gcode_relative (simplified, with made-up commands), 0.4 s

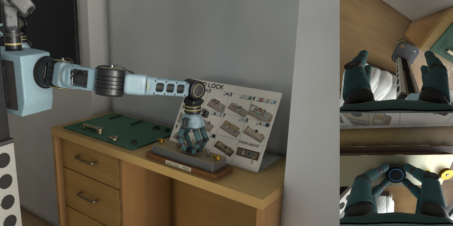R 301 -658 70, 0 -1 -100, -10 -99 1, 27, tips 19 -22 131, 19 22 131, -19 21 130, -19 -21 130. L 299 300 257, 0 0 -100, 39 -92 0, 112, tips 19 66 131, 19 -66 131, -19 -66 131, -19 66 131. Base. Camera -931 -1423 613, 79 55 -27, 58 -82 0

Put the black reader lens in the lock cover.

T1 G91 G1 X0.0 Y0.0 Z0.0 A0.0 B0.0 C0.0 S36.4
T1 M100 (thumb) 0.5 -10.8 1.4
T1 M100 (index) 0.0 16.0 3.4
T1 M100 (middle) 0.0 15.2 3.3
T1 M100 (ring) 0.0 -16.1 3.3
